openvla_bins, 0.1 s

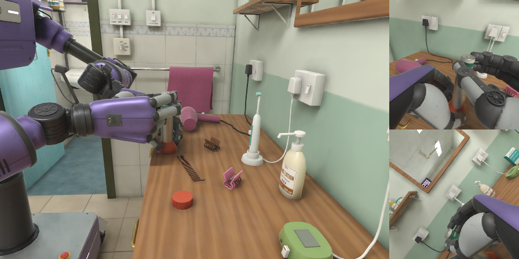R -97 -101 808, 47 -29 83, 88 17 -44, 27, tips 26 56 217, 41 109 219, 10 109 219, -18 75 98, -39 73 89. L -102 43 873, 41 88 -23, -77 20 -60, 49, tips 32 -45 217, 42 -115 219, 11 -125 218, -18 -75 98, -39 -73 89. Camera 364, 3 -94 -33

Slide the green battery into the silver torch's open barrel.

128 129 128 128 128 128 18 128 128 128 128 128 128 128 128 128 128 128 128 128 128 128 128 128 128 128 128 128 52 128 128 128 128 128 128 128 128 128 128 128 128 128 128 128
